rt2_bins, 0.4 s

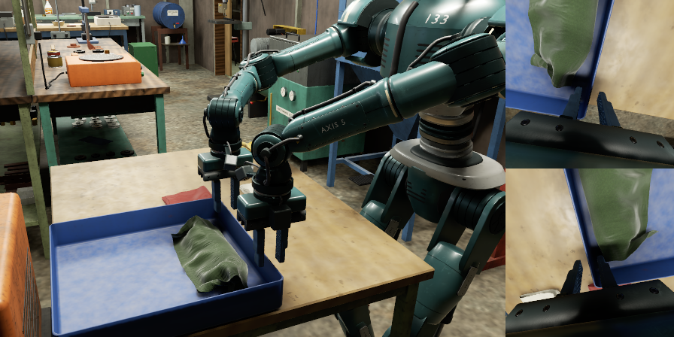R 525 -81 67, -1 -1 -100, 100 -6 -1, 28. L 539 147 69, 0 0 -100, -100 8 0, 30. Base. Camera 891 757 518, -43 -83 -37, -89 45 2

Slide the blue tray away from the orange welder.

0 127 128 121 128 128 128 189 125 128 120 128 128 128 187 128 128 128
